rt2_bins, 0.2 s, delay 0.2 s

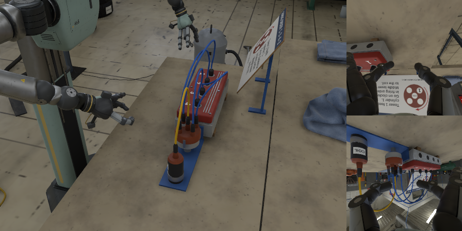R 430 -269 1004, 65 56 -52, -64 76 1, 50, tips 0 -35 131, 23 100 132, 0 33 132, -23 100 132. L 489 420 1004, 47 -10 -88, 21 98 0, 45, tips 0 32 145, 23 -103 129, 0 -31 146, -23 -100 131. Base. Camera 865 -1123 1682, -25 77 -59, 95 30 -1

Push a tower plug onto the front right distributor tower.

0 128 128 128 128 128 128 154 128 128 128 128 128 128 128 128 128 128 128 128 128 128 128 128 128 128 163 128 128 128 128 128 128 128 128 128 128 128 128 128 128 128
